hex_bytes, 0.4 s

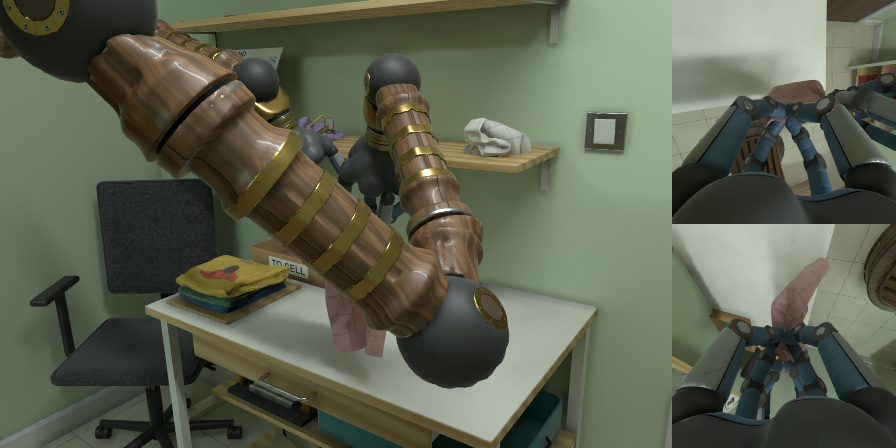R 54 289 985, -9 89 44, -98 -1 -19, 6, tips 0 -14 175, 10 1 173, 1 12 174, -10 -4 174. L -17 286 1039, 45 89 2, 89 -45 7, 5, tips 0 13 175, 10 3 173, -2 -12 174, -12 0 175. Base. Camera 617, -1 28 96, 100 4 0

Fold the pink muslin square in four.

81B80B7E08027F87FFFFF8008008008008008008008008008008008007D88027ED7FE807804FFF8008008008008008008008008008008008007FA7FB7FE
